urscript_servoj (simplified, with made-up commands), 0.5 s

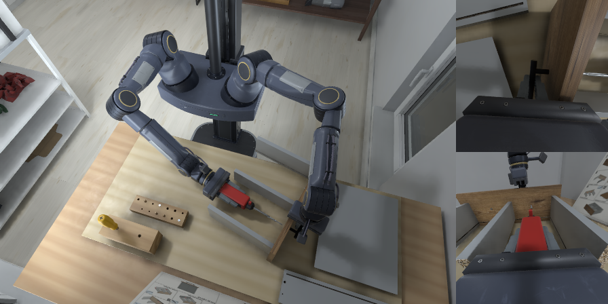R joints -6 88 30 77 106 31 -1, 522 280 79, 27 96 -11, 96 -27 1, 42. L joints 54 61 62 56 -71 81 -20, 558 510 86, 5 0 -100, -26 -97 -2, 11. Torso joints 560. Base. Camera 854 364 988, -48 -17 -86, -31 95 -2
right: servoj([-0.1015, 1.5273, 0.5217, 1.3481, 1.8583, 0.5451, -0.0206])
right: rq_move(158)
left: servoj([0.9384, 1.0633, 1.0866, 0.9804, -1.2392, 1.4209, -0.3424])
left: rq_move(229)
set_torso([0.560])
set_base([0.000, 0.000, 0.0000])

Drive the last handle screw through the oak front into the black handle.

right: servoj([-0.1093, 1.5347, 0.5245, 1.3397, 1.8652, 0.5440, -0.0259])
right: rq_move(181)
left: servoj([0.9389, 1.0619, 1.0866, 0.9820, -1.2385, 1.4230, -0.3415])
left: rq_move(255)
set_base([0.000, 0.000, -0.0003])
